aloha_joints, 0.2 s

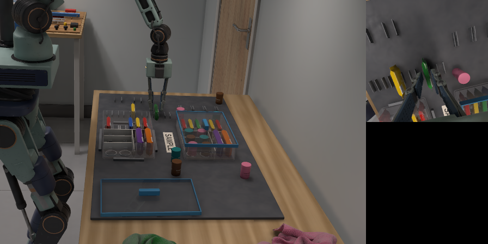R joints -30 47 -24 111 36 29 71, 476 76 57, 0 -1 -100, 100 0 0, 25. Torso joints 407. Base. Camera 298 -1783 822, 14 90 -41, 99 -12 8
[-0.523, 0.812, -0.423, 1.946, 0.622, 0.512, 1.236, 0.18, 0.407, 0.000, 0.000, 0.000]

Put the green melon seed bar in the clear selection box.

[-0.524, 0.814, -0.424, 1.943, 0.622, 0.515, 1.237, 0.08, 0.407, 0.000, 0.000, 0.000]
